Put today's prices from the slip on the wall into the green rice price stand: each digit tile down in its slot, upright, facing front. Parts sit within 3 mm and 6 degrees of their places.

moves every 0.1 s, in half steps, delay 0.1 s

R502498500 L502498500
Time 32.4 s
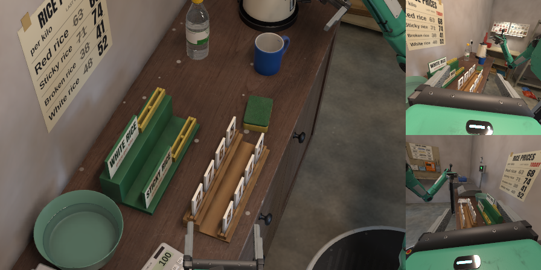C552 R561752534440506421422472557110e652820565 L511760398503507600600504497110e575822343

L502498502
L500500508498502502500
L499502518496504504500
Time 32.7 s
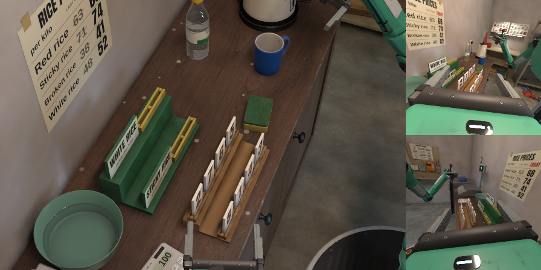C552 R561752534440506421422473557110e652820566 L511760398503507600600504497110e575822343

L498504530494506506500
L498506544494506508500e477500519
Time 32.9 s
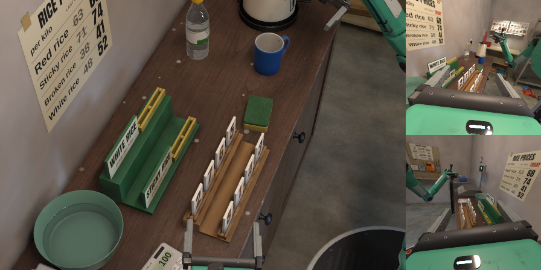C552 R561752534440506421422473557110e652820566 L510760400504508600600506495110e573821343

L499508558493510510500e469500528
L500510570489512515500e461496530
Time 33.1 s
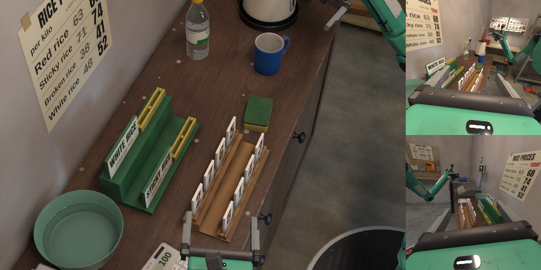C552 R561752534440506421422473557110e652820566 L510761404506511599599508493110e571821344

L500512578485514517500e455492530
L504512588483516521500e452488533
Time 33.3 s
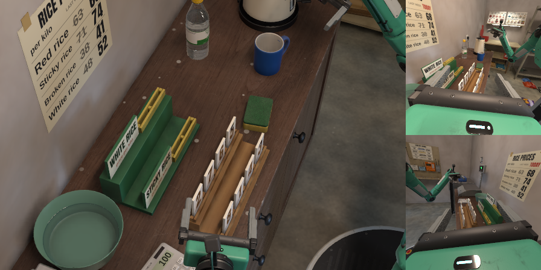C552 R561752534440506421422473557110e652820566 L510763412510515598598513488110e567821348

L509512596483518525500e446484537
L513512601481520527500e442480539
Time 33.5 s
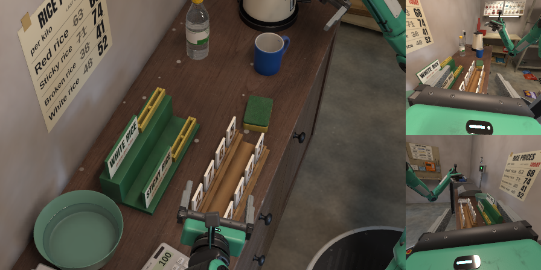C552 R561752534440506421422473557110e652820566 L510764421515522596596519481110e562820351

L517514607478522531500e438474543
L524514609478524535500e436470545
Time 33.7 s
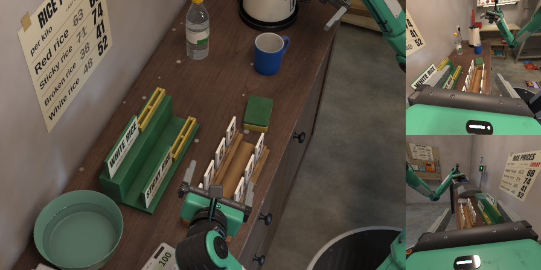C552 R561752534440506421422473557110e652820566 L511766432520530593592527472110e556818356

L530516609476526539500e436466547
L533520604474528541500e436460549
